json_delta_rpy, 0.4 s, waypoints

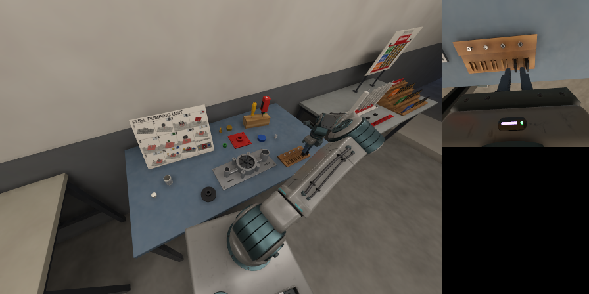R 403 -543 70, 0 0 -100, 17 -99 0, 19. Base. Camera -2 127 758, 63 -19 -75, -29 -96 0

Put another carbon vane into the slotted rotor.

{"arm": {"position": {"x": 1.1, "y": -0.5, "z": -22.8}, "rotation": {"roll": 0.0, "pitch": 0.0, "yaw": -0.5}}}
